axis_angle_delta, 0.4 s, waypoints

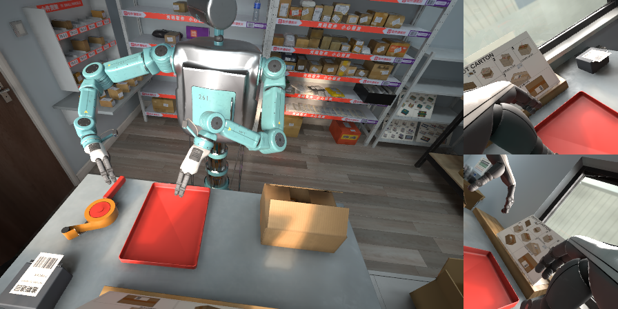R 520 -274 204, 34 41 -84, 63 56 53, 45, tips 15 17 124, 21 77 125, 4 77 125. L 505 -2 243, 3 -26 -96, -100 2 -3, 96, tips 15 9 124, 21 -102 125, 4 -103 126. Base. Camera 963 208 797, -75 -9 -66, -18 98 6

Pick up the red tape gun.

right position: 0.0 0.1 0.1; gripper: 4.5; thumb: 0.0 0.0 0.0; index: 0.0 0.0 0.0; middle: 0.0 0.0 0.0
left position: 0.0 0.1 0.0; rotation: -0.97 -0.25 -0.05 0.1; thumb: -0.1 0.1 0.0; index: 0.0 0.0 0.0; middle: 0.0 0.0 0.0
base: 0.4 -3.1 -0.6
